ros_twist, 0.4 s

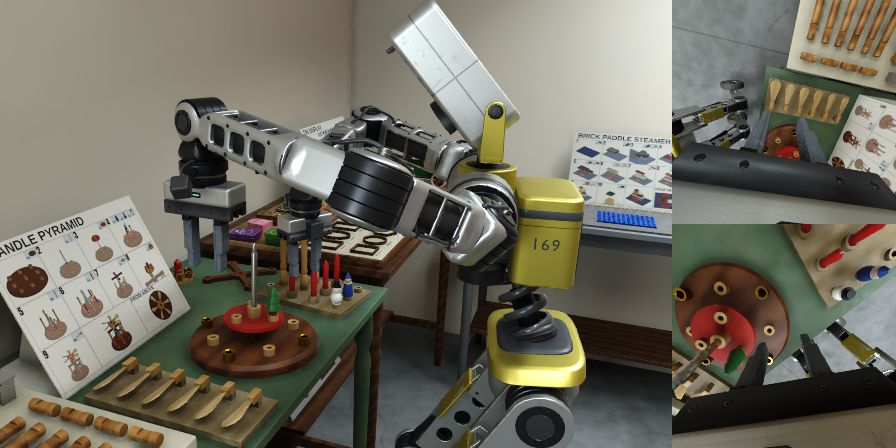R 401 -66 151, 1 0 -100, -64 -77 -1, 45. L 445 341 309, 0 0 -100, 98 -18 0, 36. Base. Camera 78 1178 642, 19 -94 -29, -98 -21 2

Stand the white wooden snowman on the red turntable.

right_twist: {linear: {x: -0.082, y: -0.190, z: -0.054}, angular: {x: 0.01, y: 0.00, z: -0.16}}
right_gripper: {position: 0.048}
left_twist: {linear: {x: 0.000, y: 0.000, z: 0.000}, angular: {x: 0.00, y: 0.00, z: 0.00}}
left_gripper: {position: 0.036}
cmd_vel: {linear: {x: 0.000, y: 0.000}, angular: {z: 0.000}}
